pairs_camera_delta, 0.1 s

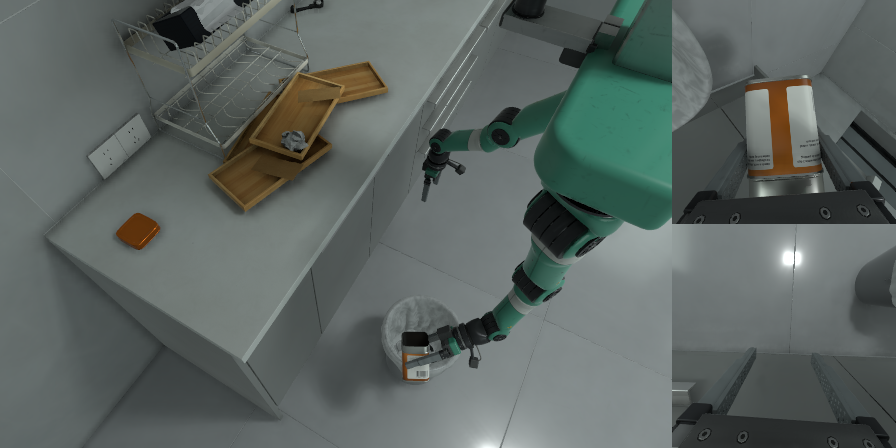R 335 -121 1553, 3 55 83, -55 70 -45, 80. L 205 366 1217, -88 40 27, -14 32 -94, 74. Base. Camera 1672, -3 -55 -83

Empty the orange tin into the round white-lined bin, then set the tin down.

R: position x=+0 y=+1 z=+0 | L: position x=+33 y=-6 z=+6 rotation rx=-2.6 ry=+0.2 rz=-1.1 grip=-10 | base forward=+0 left=+0 turn_left=+0.0
